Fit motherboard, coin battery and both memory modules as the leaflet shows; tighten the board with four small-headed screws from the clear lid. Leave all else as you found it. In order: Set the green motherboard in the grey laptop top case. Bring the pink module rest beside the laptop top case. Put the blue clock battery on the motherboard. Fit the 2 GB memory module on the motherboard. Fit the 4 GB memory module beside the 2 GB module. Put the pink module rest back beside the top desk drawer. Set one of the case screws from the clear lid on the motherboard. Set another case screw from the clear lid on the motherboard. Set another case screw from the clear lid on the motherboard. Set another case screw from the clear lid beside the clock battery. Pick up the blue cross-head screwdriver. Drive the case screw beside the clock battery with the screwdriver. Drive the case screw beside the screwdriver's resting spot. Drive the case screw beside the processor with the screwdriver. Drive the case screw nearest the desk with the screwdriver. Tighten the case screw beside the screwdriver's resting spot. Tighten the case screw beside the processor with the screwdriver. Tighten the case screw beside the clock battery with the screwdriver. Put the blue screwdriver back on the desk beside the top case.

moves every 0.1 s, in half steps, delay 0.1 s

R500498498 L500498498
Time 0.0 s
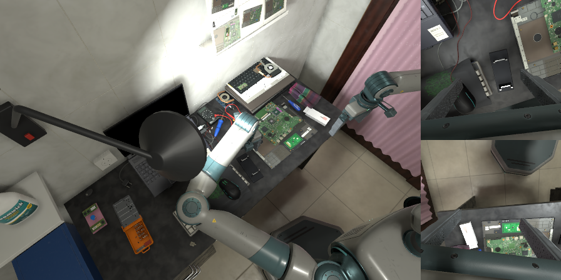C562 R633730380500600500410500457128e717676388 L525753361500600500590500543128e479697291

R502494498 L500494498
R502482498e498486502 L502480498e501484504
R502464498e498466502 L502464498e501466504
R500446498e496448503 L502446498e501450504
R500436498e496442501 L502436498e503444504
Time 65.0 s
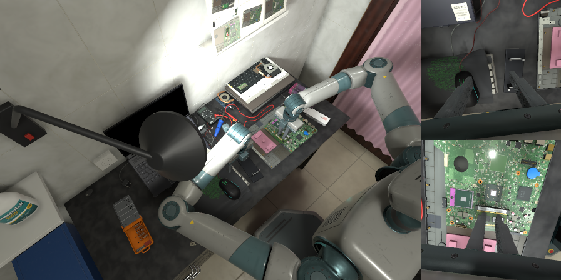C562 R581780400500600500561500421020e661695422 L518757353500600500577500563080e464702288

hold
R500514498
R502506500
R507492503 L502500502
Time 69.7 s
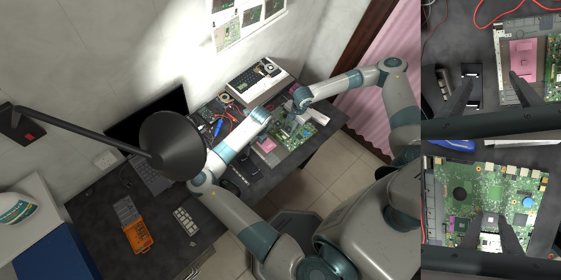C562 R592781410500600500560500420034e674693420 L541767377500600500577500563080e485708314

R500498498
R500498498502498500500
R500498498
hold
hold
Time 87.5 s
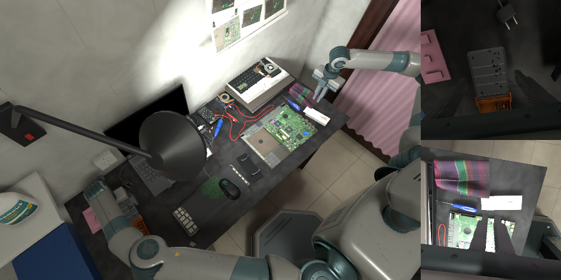C562 R623751434500600500563500423014e704681408 L391775309500600500584500555104e452682254

hold
hold
hold
L501498496
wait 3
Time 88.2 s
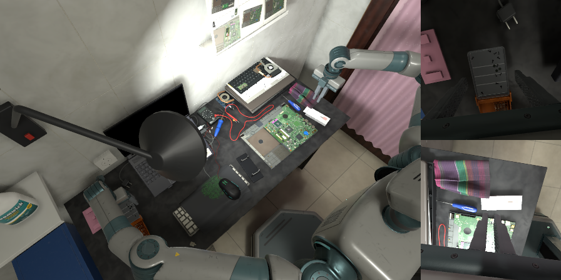C562 R623751434500600500563500423014e704681408 L391775309500600500584500555104e452682254

hold
L499498496
L498498490500498500500 B500500498
L499498482 B500500496
L498498476500498500500 B500500494
L497496470500496500500 B500500492
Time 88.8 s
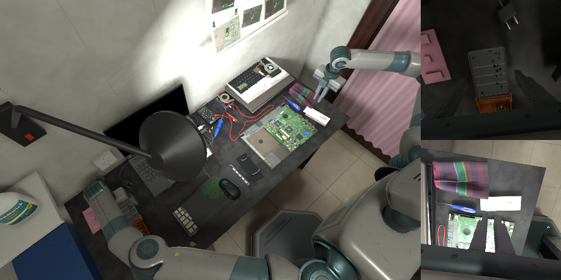C562 R624751434500600500563500422014e705681408 L391775309500600500584500555104e452682254

L496498464 B500500490
L495498458500494500500 B500500489
L492498453500494500500 B500500488
L491496447500492500500 B499500486
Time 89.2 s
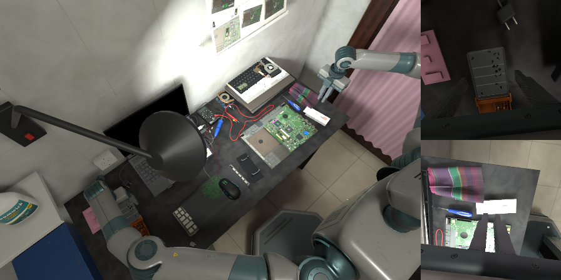C562 R629751433500600500560500420014e709681405 L391775310500600500584500555104e451682253

L490496443500492500500 B499500484
L491496437500492500500 B500500483
L490498431500492500500 B500501482
L487500427500492500500e498494452 B500501481
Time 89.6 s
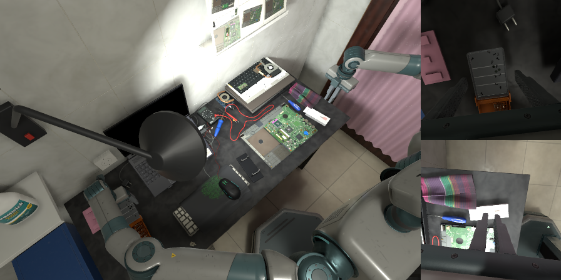C562 R638751432500600500556500417014e716681401 L391775310500600500584500555104e449681253

L486498421500490500500 B500500480
L486498419500490500500 B500500479
L488496417500490500500 B499500478
L487496413500488500500 B499500478
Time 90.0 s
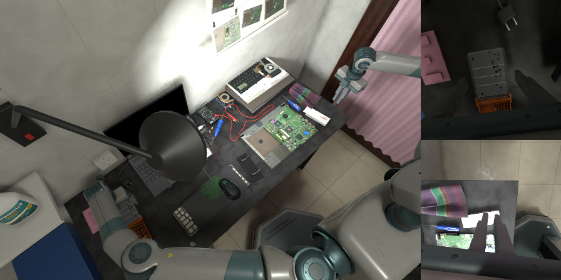C562 R648751430500600500551500414014e724681394 L391775310500600500584500554104e448680252

L486498409500488500500 B500500477
L486498407500488500500 B500500476
L484498409500488500500 B500500476
L486498407500488500500e503498437 B500500476
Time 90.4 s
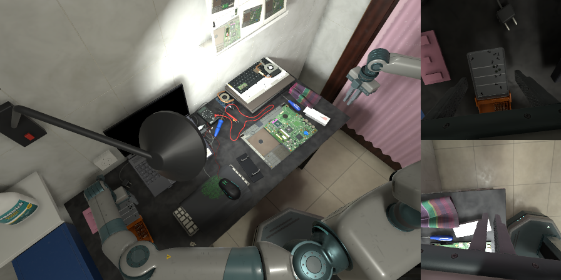C562 R660751428500600500545500411014e733681386 L391775310500600500584500555104e447680250

L484498405500488500500 B499500476
L486498405500488500500 B499500476
L486496405500488500500 B500501476
L486498407500488500500 B500501476
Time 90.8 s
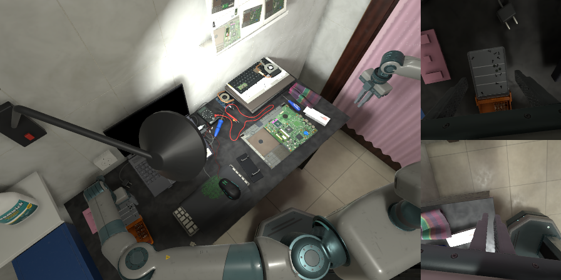C562 R672751424500600500538500408014e741681377 L391775309500600501584500555104e447680249

L485500411500488500500 B500500476
L485498411500488498500 B500500477
L487496413498490500500 B499500478
L485498415498490500500 B499500478
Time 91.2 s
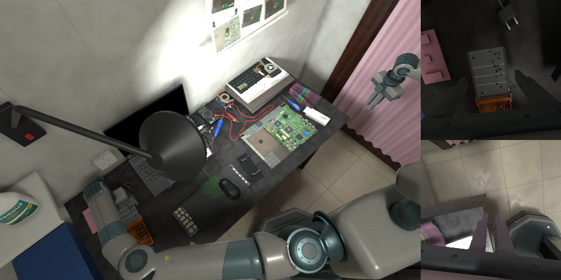C562 R683751419500600500531500405014e749681368 L391775309500600501583499555104e446682249

L488498419500490500500 B500500479
L487498425500490500500 B500500480
L488498429500490500500 B500500482
L490496433500492500500 B500500483
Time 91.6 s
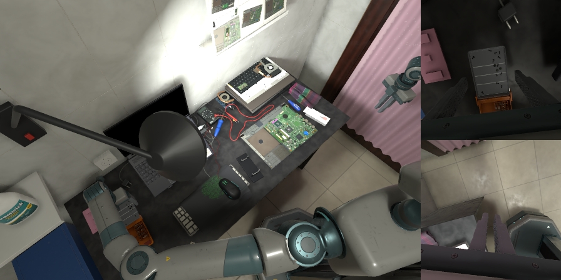C562 R692751414500600500525500403014e755681359 L391775309500600500584500555104e447684248

L491498435500492500500 B500500484
L492498442500494500500 B499500485
L491498449500494500500 B499501487
L492498453500494500500 B500501488
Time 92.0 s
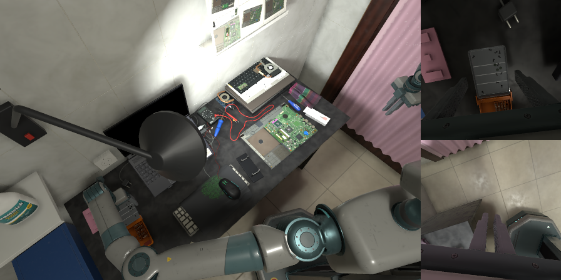C562 R699751410500600500521500402014e760681352 L391775308500600500584500555104e448686248

L493498459500494500500 B500500490
L496498466e506512479 B500500492
L499496472500496500500e503512483 B500500493
L498498478e504512487 B500500494
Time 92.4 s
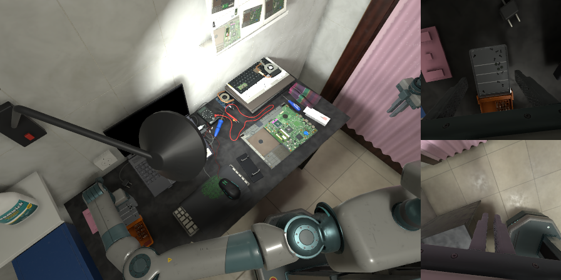C562 R703751408500600500518500402014e762681347 L391775308500600501583499555104e448687247

L499498484e501506494
B500500499
hold
hold
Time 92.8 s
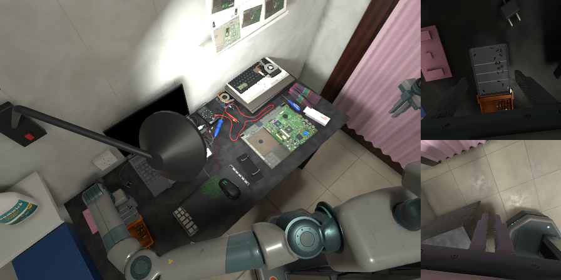C562 R705751407500600500517500401014e763680345 L391775307501600501583499555104e448689247

R487498504500496500500 L504496497500512500497
R468498512500492500500 L504496497500526500482
R437498523500484500500 L506498497500548500500
R412498533500478500500 L508498497500568500486
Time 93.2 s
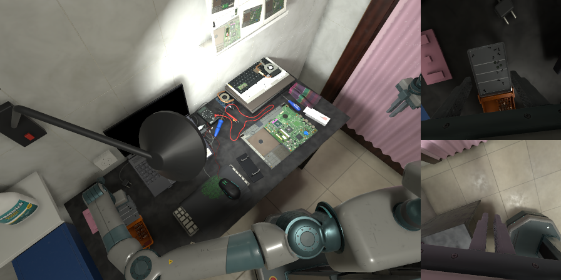C562 R701751409500600500520500402014e762680348 L391775307501600500588499547086e448689247

R391498541500474500500 L509498494502584500500
R383498542500472500500e419492595 L509496494502590500486
R380496543500470502500e414492592 L509496494500592502500e502508489
R380496545500470502500e409494587 L509496494500594502486
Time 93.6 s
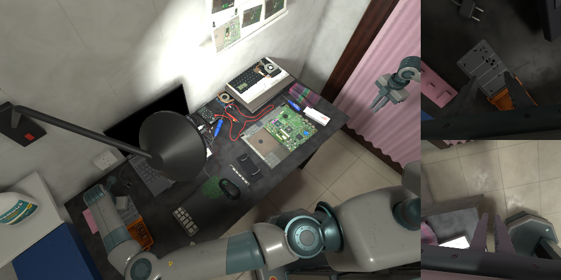C562 R682751416501600499536499407014e751680362 L392775306501600500600499497058e449689245

R380498545502470502500e401498584 L511496494500594500500
R380496545502472502500e398498578 L511496494500594500486
R383498542502472502500e398500570 L511496494500594500500
R391496541500474502500e401500562 L511496494500594500486
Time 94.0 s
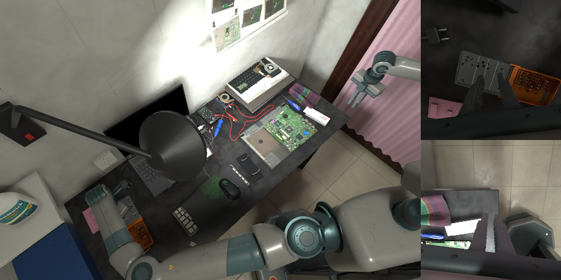C562 R659750425500600500552499415014e734679378 L394775306500600500581500442030e449690243

R414498531500478502500e419502546 L511496494502592500500
R441498522502484502500e442498530 L511498494502588500494
R471498511e468498516 L509506494500572500500
R490496504e487498506 L507514495500554500500
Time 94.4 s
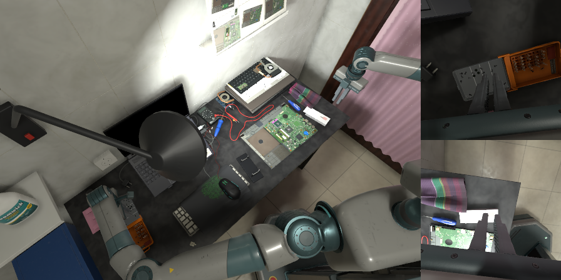C562 R644750430500600499563499422014e719679387 L395775305501600500538500407010e450691241

Re494500503 L506518497500530500500
R502498498500500500500 L504516497500514500500
R502500498
hold
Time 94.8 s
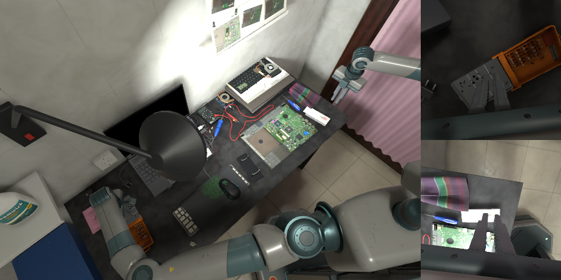C562 R644750430500600500563500423014e717678387 L396778304501600500519499402010e450691241

L502498500
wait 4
R506498499 L504496499
hold
L504496499
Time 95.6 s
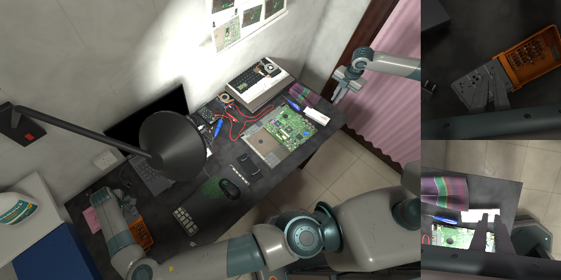C562 R644750430500600500563500423014e717678387 L396779305501600500520500402010e450691242

hold
hold
L502504500
L502510500
L504518497502500502500
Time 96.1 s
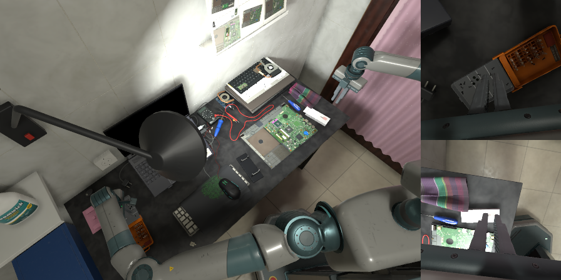C562 R644750430500600500563500423014e718678387 L396779305501600500520500402010e450691242

L504522497
L504518497
L502510500
hold
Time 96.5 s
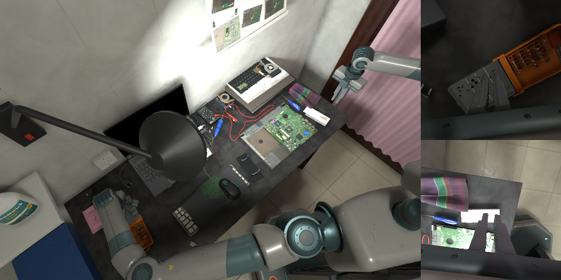C562 R644750430500600500563500423014e718678387 L396783305500600500520500402010e450691242

hold
hold
hold
L502500498500500500497
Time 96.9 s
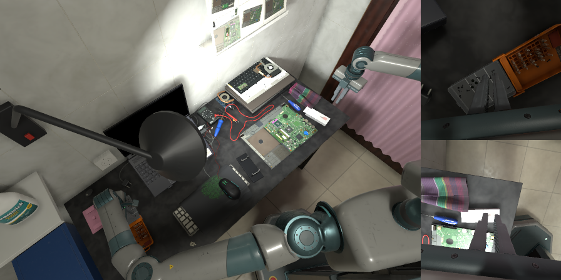C562 R644750430500600500563500423014e718678387 L396783305500600500520500402010e450691242

hold
hold
hold
hold
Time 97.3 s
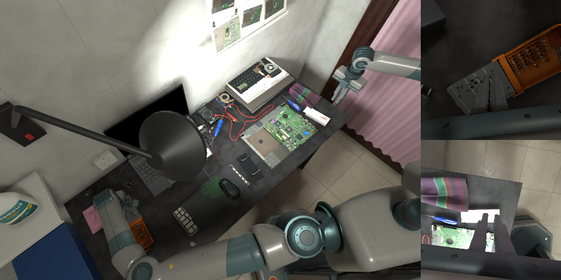C562 R644750430500600500563500423014e718678387 L396783305500600500520500402005e450691242

hold
L502494500
L502486500500498500500
L500476500500494500500
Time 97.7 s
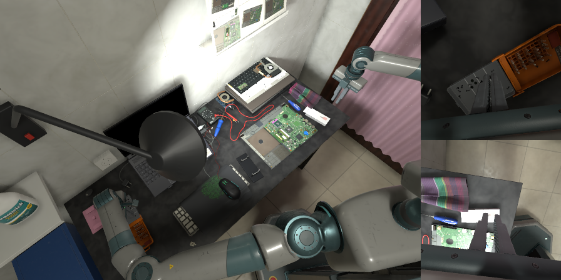C562 R644750430500600500563500423014e717678387 L396783305500600500520500402005e450691242

L500468498500484500500
L498470500500464502500
L494480499500444500500
L490488502500426500500
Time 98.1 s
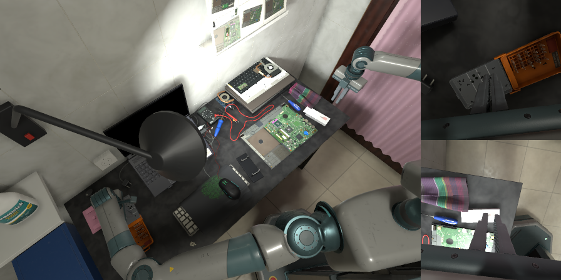C562 R644750430500600500563500423014e718678387 L396779305500600500534500406005e450691241

L488494502500414500500
L488496502498408500500
L490496502500408500500
L490496502500408502500
